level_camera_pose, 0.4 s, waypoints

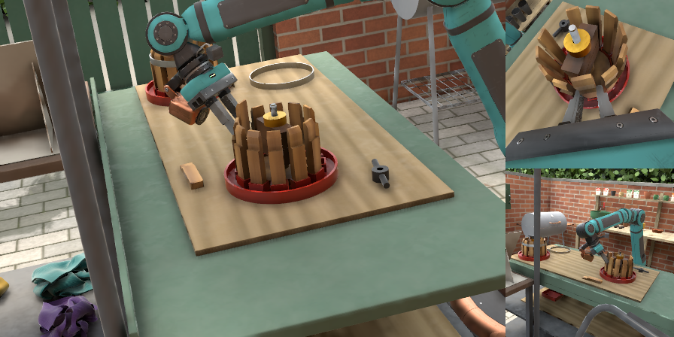R -101 596 1502, 52 79 -33, -54 0 -84, 25. Base. Camera 711, -5 42 91, 99 12 0
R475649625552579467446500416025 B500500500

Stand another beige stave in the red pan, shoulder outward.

R475650626552579467446500416000
